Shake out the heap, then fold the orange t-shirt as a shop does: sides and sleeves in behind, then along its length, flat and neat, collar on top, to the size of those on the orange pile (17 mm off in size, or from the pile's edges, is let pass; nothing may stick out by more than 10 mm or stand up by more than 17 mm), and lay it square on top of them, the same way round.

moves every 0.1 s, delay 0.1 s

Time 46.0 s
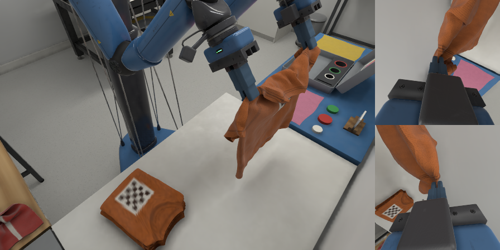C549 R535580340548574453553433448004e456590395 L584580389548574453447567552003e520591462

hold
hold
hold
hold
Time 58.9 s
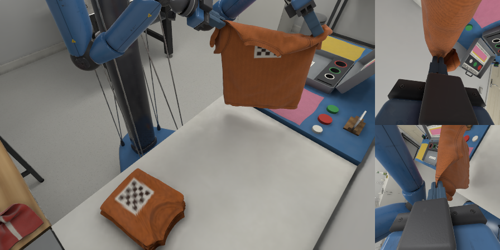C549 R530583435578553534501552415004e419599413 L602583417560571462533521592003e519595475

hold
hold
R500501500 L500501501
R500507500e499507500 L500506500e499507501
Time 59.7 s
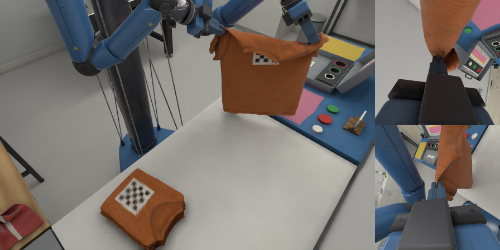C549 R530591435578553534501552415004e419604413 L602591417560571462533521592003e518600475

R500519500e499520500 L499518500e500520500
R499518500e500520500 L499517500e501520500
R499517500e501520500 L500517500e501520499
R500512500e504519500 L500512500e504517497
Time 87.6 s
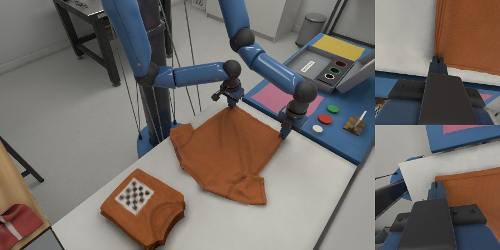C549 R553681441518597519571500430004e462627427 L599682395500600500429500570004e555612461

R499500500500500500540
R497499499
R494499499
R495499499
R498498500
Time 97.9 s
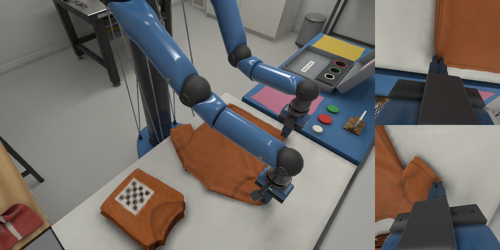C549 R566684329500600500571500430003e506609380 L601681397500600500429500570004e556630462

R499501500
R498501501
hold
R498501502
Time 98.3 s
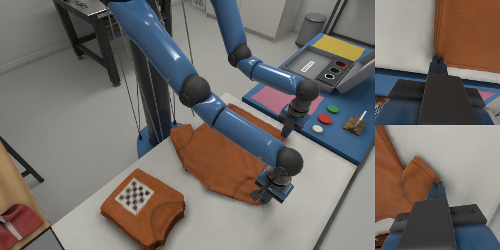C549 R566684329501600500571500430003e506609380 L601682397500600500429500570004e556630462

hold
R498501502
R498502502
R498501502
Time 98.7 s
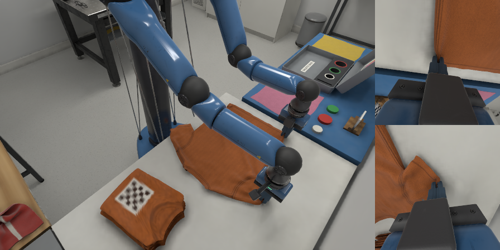C549 R566684330501600500571500430003e505611380 L601681397500600500429500570004e556630462

R497501502
hold
R498502502
R498502502
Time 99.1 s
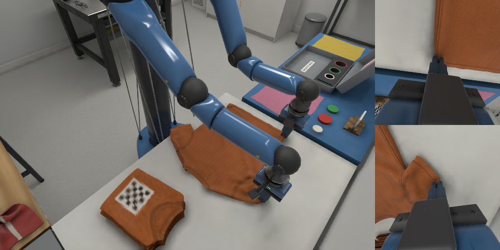C549 R565684330501600500571500430003e504612381 L601681397500600500429500570004e556630462

R497501502
R497501502
R498501502
R498502502
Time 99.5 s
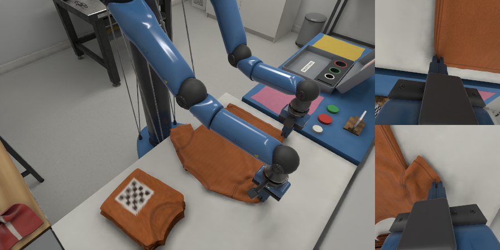C549 R564684331501600500571500430003e504613382 L601681397500600500429500570004e556630462

R498502502
R497501502
R497501502
R498502502
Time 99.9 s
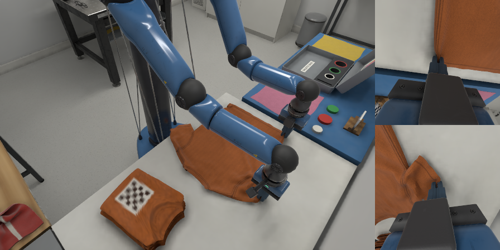C549 R564684331501600500571500430003e503614382 L601681397500600500429500570004e556630462

hold
hold
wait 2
R499500501
R499496501499500499500 L500498500499500499500
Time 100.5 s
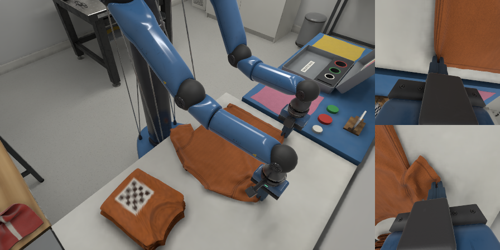C549 R563684332501600500571500430003e503615383 L601681397500600500429500570004e556630462

R499490500498500498500 L500495500498500498500
R498483502497500497500 L499493501497500498500
R496478504496500496500 L498492503497500497500
R494478506495500496500 L497492503497500497500
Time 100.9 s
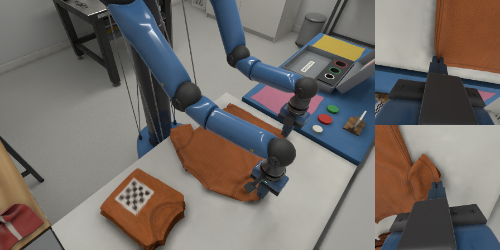C549 R563679332504600497571495430003e500619385 L601679397503600497429504570004e555631463

R493479507495500496500 L496492503497501497500
R492481508495500495500 L497494503497501496500
R491481509495500494500 L497494503496500495500
R489482511494500494500 L496494504495500496500
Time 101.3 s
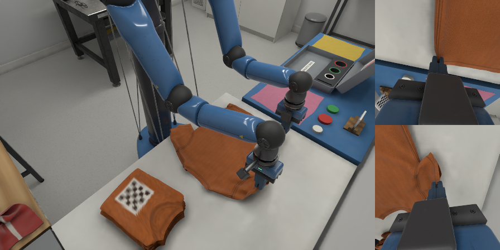C549 R560670336512599489570484431003e493627391 L600676398508599492430512570004e551634467

R488483512493500494500 L495494505495500496500
R487485513494500494500 L495495505496500496500
R487487513494500494500 L495496505496500496500
R487489513494500494500 L495496505496500496500
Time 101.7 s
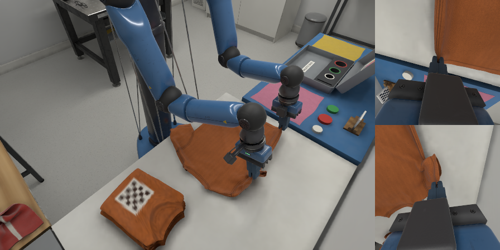C549 R554662341521595479568470433003e485634399 L597674400515598485431521569004e547637473

R487490514494500494500 L494496505496500496500
R486492515494500494500 L494497506496500495500
R485495515494500494500 L494498506495500495500
R484498515494500494500 L494499506495500495500
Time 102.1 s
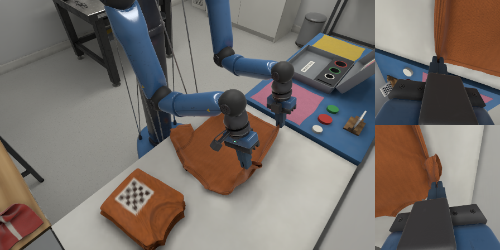C549 R548658347530591470565458437003e475640408 L595672402521595479433530567004e542640478

R484500516495500494500 L494500506495500495500
R484501516495500495500 L494501506495500495500
R484502516495500495500 L494501506495500495500
R485503516495500495500 L494501506495500495500
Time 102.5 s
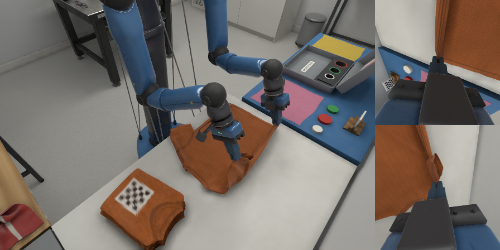C549 R541658354538585463561447441003e463644418 L592672405529592472435540565004e537643486

R485504515495500495500 L495501506495500495500
R484505515496500496500 L495501506495500495500
R484507516497500497500 L494502505496500496500
R485511515 L495503505497500497500
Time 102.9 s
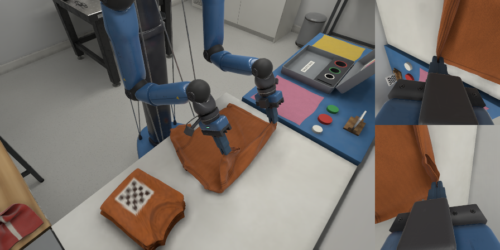C549 R535660360543580458557440444003e450645427 L590673407535587466438549562004e532644494

R486514513 L496504505497500497500
R488516512 L496504504497500497500
R489517512 L496505503498500498500
R489518511 L496506503498500498500
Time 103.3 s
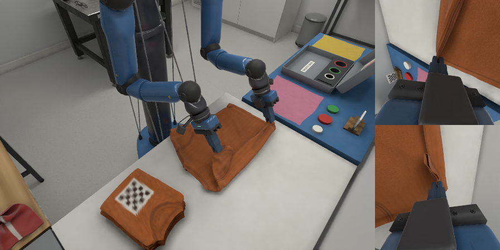C549 R528667367544579457556438445003e440644434 L588675410539584461441555559004e529645500

R489519510 L496507504498500498500
R490520510501500501500 L497507504
R491520509503500502500 L497508503
R494516506503500502500 L498506502
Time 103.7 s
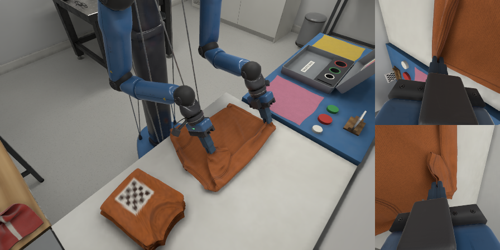C549 R523675371543580458557440444003e432642439 L586678411541582460442557558004e526645504

R497510503501500502500 L499504501
hold
R500501500
R500500500
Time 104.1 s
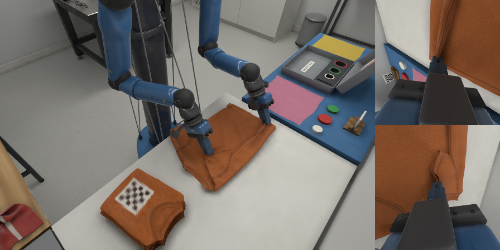C549 R522679372541582459558442443003e431642440 L586680411541582460442557558004e526645505

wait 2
R499500500 L499500501
R497500500 L498500503
R496500500 L496500504
R495499501 L496500505
R494499501 L496499505
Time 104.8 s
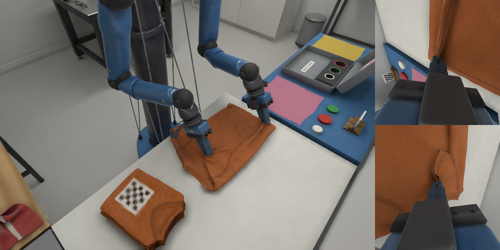C549 R521679372541582459558442443003e431642440 L585680413541582460442557558004e525645506

R494500500 L496499505
R496500499 L497500504
R498500500 L498500503
R499500500
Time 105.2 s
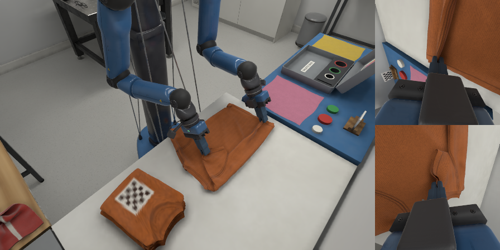C549 R519679373541582459558442443003e429641442 L583679414541582460442557558004e524645509

L500500500
hold
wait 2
R499498501500500500527 L499498501500500500526
R499497501 L499497501
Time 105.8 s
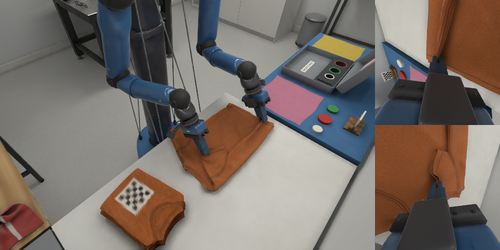C549 R518679373541582459558442443003e429641442 L583680415541582460442557558004e524645509

R499498501 L499498501
R499499501 L499499501
R497498503 L497498503
R494496506 L494496506
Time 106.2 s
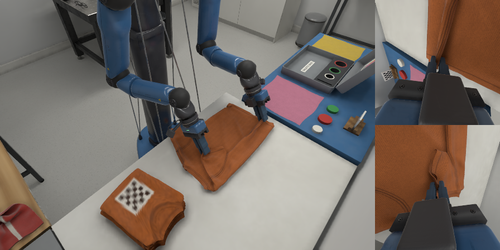C549 R518678373541582459558442443017e429641442 L583679415541582460442557558018e524645509

R491493509501500500500 L491493509
R490490510 L488490512
R491488509502500502500 L488488512502500502500
R492488508503500504500 L489487511503500503500
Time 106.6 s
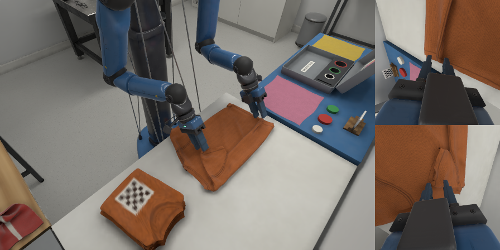C549 R515675376541582460558443442030e425639444 L579676419541582460442557558030e522644514

R493488507503500503500 L491485509503500503500
R494488506503500503500 L491486509503500503500
R495490505 L493489507502500503500
R498493503501500501500 L495493504502500502500
